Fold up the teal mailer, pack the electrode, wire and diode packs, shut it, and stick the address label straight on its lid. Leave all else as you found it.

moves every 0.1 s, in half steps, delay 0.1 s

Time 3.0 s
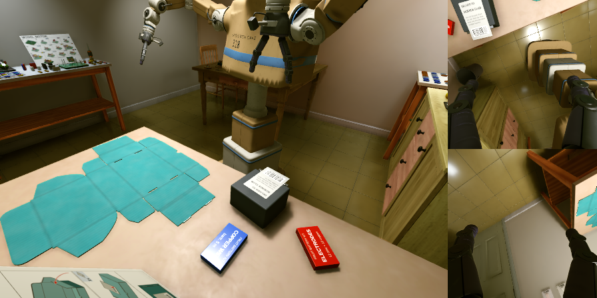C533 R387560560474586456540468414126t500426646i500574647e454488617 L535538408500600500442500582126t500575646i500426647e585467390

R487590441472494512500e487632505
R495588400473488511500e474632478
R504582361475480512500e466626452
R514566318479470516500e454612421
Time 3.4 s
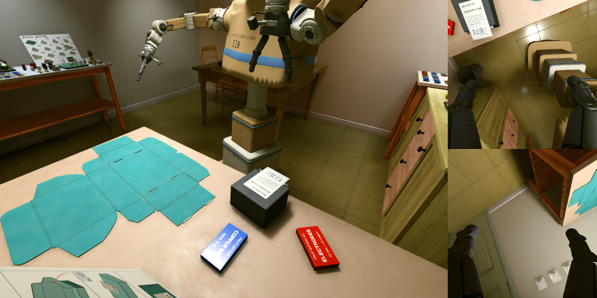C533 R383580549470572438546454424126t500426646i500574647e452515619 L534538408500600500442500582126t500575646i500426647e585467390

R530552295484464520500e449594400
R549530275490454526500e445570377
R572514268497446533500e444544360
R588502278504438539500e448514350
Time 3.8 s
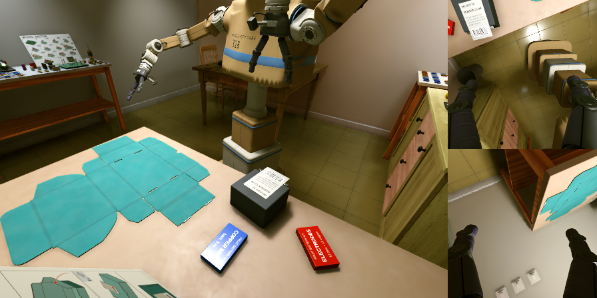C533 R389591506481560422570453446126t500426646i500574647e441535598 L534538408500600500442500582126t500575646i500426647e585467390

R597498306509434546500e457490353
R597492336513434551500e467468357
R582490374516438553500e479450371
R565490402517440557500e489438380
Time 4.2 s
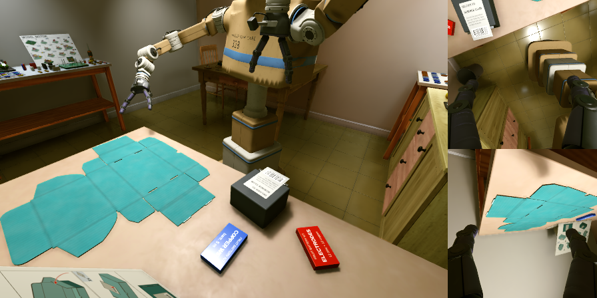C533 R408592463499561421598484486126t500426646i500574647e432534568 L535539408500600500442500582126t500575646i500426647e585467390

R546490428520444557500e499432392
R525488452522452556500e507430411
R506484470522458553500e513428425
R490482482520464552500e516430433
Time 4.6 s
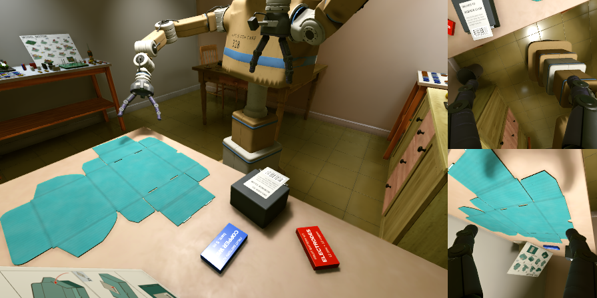C533 R418591446502572431593524528126t500426646i500574647e430521545 L535539408500600500442500582126t500575646i500426647e585467390

R476480494520470546500e519438444
R468476502518476542500e518442454
R465472505517480538500e521450460
R463470507515484533500e520458467
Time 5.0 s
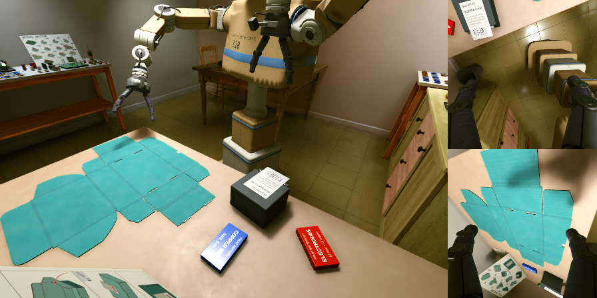C533 R413587443490580441571547553126t500426646i500574647e434507534 L535539408500600500442500582126t500575646i500426647e585467390

R466472510512486528500e517466473
R472474509509490522500
R478478506508494518500
R486484506506496511500
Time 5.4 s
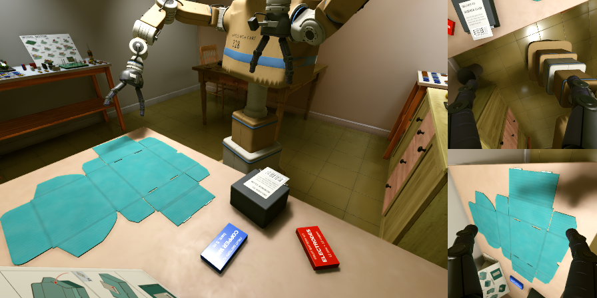C533 R405581444479582447553555564126t500426646i500574647e437498529 L535539408500600500442500582126t500575646i500426647e585467390

R493490504
hold
hold
hold
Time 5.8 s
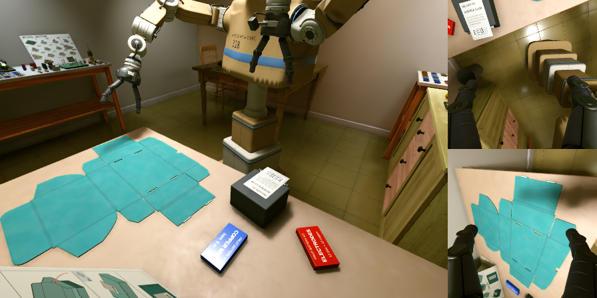C533 R403580445476583449549556567126t500426646i500574647e438497528 L535539408500600500442500582126t500575646i500426647e585467390

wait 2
R503496506
hold
R502494504
R502496504
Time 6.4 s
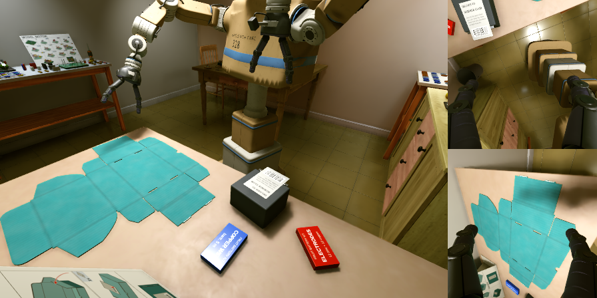C533 R403580445476583449549556567126t500426646i500574647e438496528 L535539408500600500442500582126t500575646i500426647e586467390

hold
hold
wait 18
R502506504t500511500i500490500 L502498504500456500500t500489500i500511500e505480515
R502514504t500512500i500488500 L502498504500410500500t500488500i500512500e506474520
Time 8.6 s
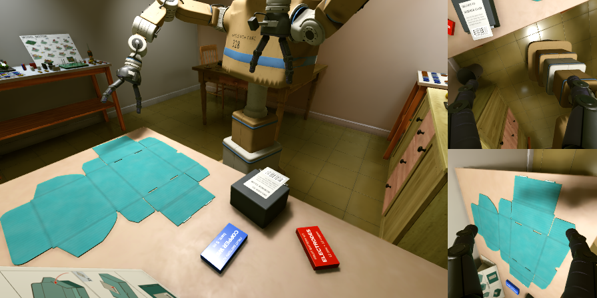C533 R403580445476583449549556567126t500426646i500573647e438496529 L535539408500600500439500580126t500574646i500426647e586467390

R502516504499500501500t500511500i500489500 L502496504499394501500t500489500i500511500
R500516503t500507499i500490499e497526497 L496502502499398501500t500493499i500510499
R500518503t500506500i500489500e497528497 L476526491500422503500t500494500i500511500
R500518503t500505500i500489500e498526496 L454552479502448507500t500495500i500511500
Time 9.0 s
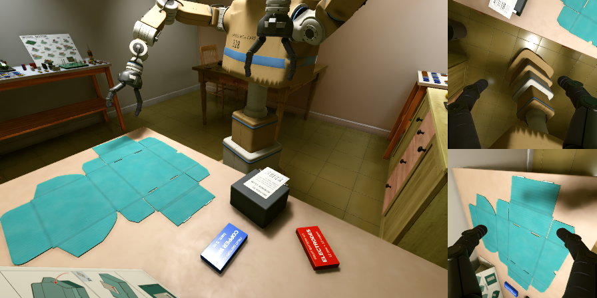C533 R403584445475582449549556567100t500441646i500558647e437499528 L534540407499600500402499518100t500559646i500442647e587464392

R500518503t500506500i500488500e499522499 L445564473500460508500t500494500i500512500
R502518504t500507500i500496500e499524499 L444568472500462508500t500493500i500505500
R502516504t500508500i500496500e501522496 L443568474500464511500t500492500i500505500e468522487
R502516504t500508500i500497500e503520494 L443566474500466511500t500492500e453542480
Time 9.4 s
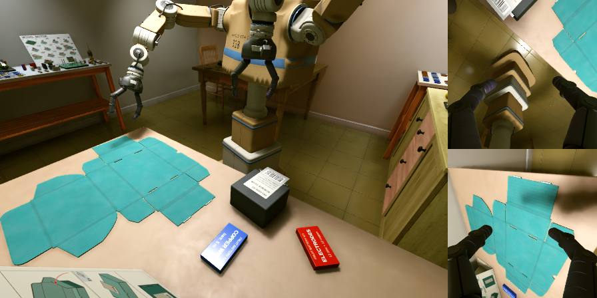C533 R403588445475582449549556567082t500448646i500547647e437504529 L522554401495600500401495487082t500552646i500453647e578470388

R502516504t500499500i500493499 L443562474499466510500t500500501i500508500
R500518503t500510500i500476497 L443568474499464510500t500489500i500525497
R502518504t500502500i500500499 L441570472499464510500t500498500i500499500
R502516504t500499500i500504501 L441568472499464510500t500501499i500495500
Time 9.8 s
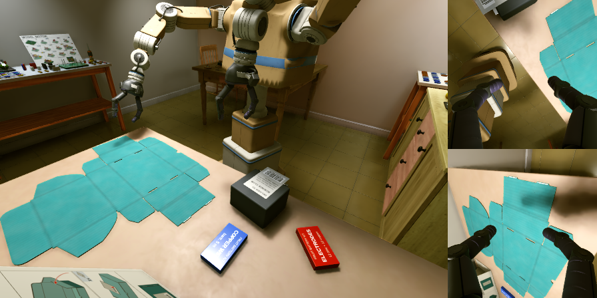C533 R403593445475582449549556567060t500456646i500533646e437507528 L510569395489599498408489462059t500543647i500468646e568478384

R502508504t500498499i500512501 L443564474499464510500t500503500i500488501
L443566474498464511500i500494500
Rt500501500i500503500 L443566474498464511500t500499500
L443566474499466510500
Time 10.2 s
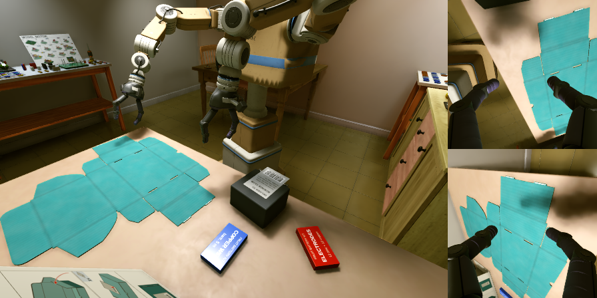C533 R403595445475582449549556567072t500455646i500543647e437509528 L497584388484599494422484439072t500545646i500457647e557488383

L443566474500464511500
L445562476499466510500
L467538486499480507500
L487512496
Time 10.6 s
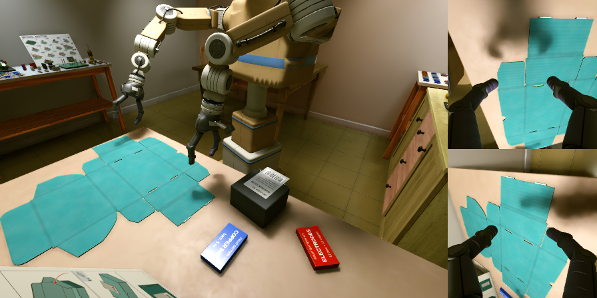C533 R403595445475582449549556567072t500455646i500544647e437509528 L486596383481598491439480423072t500545646i500456647e547500385

hold
R503496503
hold
hold
L502494504
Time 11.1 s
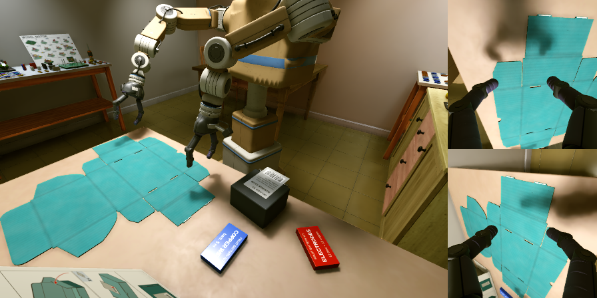C533 R403594445475582449549556567072t500455646i500544647e437509528 L485598382479597490441479422072t500545646i500456647e546501385

hold
hold
hold
B501501500
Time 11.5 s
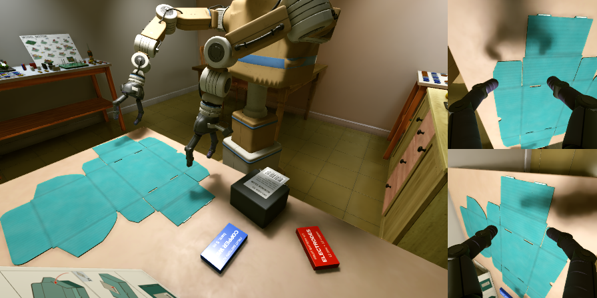C533 R403595445475582449549556567072t500455646i500544647e437509528 L485598382479597490441479422072t500545646i500456647e546501385

B506504498
B513508497
B519513495
B524516494
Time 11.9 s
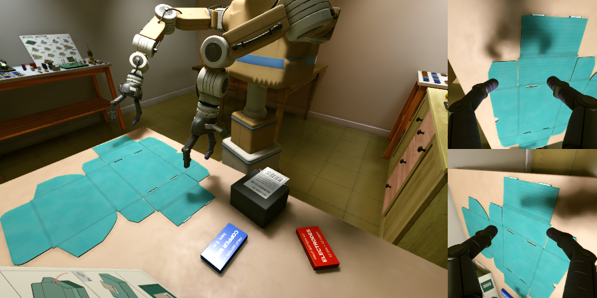C533 R401594442475582449550556566072t500455646i500544647e436509525 L482597379479597489441479422072t500545646i500456647e544501382

B530520492
B534522491
B537524490
B539526490
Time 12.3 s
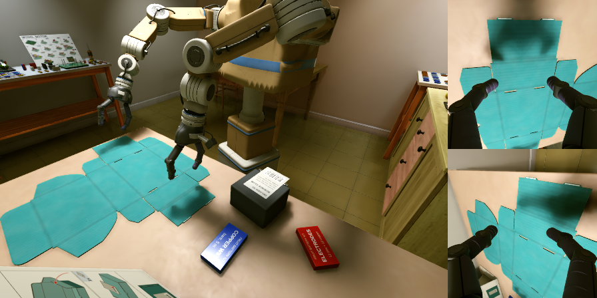C533 R394595431474582450551556565072t500455646i500544647e431509514 L473598366479597490439479424072t500545646i500456647e536501369

B540526490
B539525490
B538525491
B534523492
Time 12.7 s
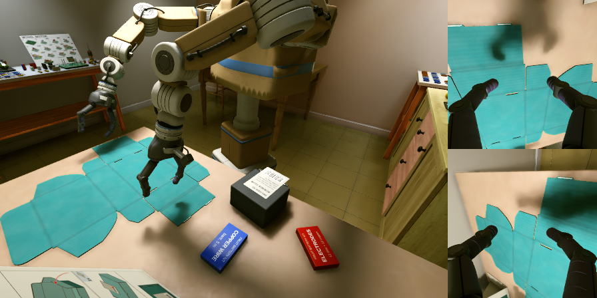C533 R384595417472582450553556564072t500455646i500544647e423509499 L461598349478597491437479426072t500545646i500456647e524501351

B529519492
B525516493
B519513495
B513509497
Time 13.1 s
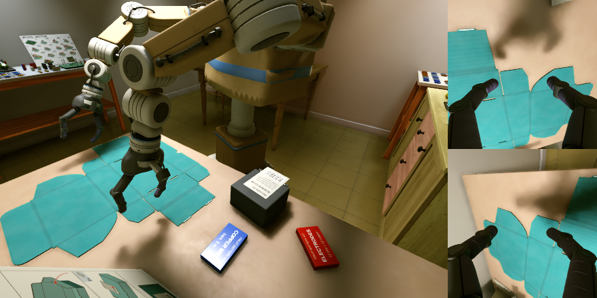C533 R376594407471582451554556562072t500455646i500544647e417509488 L452598338478597491435479427072t500545646i500456647e515501337

hold
hold
hold
hold
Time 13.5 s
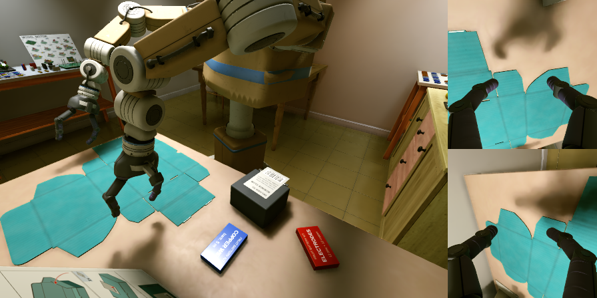C533 R375594405471582451555556562072t500455646i500544647e415508485 L451598336478597491435479427072t500545646i500456647e513501333

hold
hold
hold
hold
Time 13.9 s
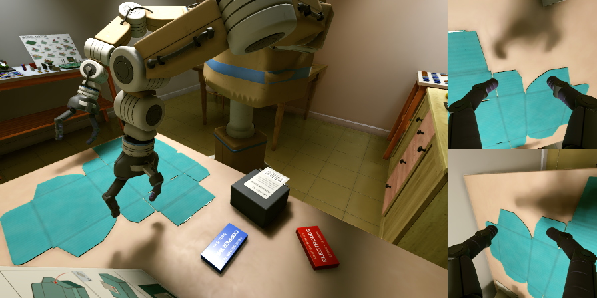C533 R375595405471582451555556562072t500455646i500544647e416509485 L451598336478597491435479427072t500545646i500456647e512501333

R497540503e508546488 L497542503
R493580504e515582481 L494584503500498500500
R496574504 L496574502
R500540503 L500540503
